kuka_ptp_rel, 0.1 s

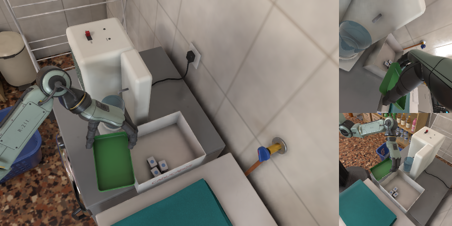R joints 16 29 83 -40 -96 24, 615 -289 166, -37 -19 -91, 52 -85 -3, 107, tips 20 -10 148, 27 116 150, 5 116 150, -16 112 145. Torso joints 765. Camera 301 -485 917, 54 6 -84, 31 -94 13

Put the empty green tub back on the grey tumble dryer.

PTP_REL {A1 -1.69, A2 -1.72, A3 -0.32, A4 -1.41, A5 -0.08, A6 0.77}
GRIP(92.4)
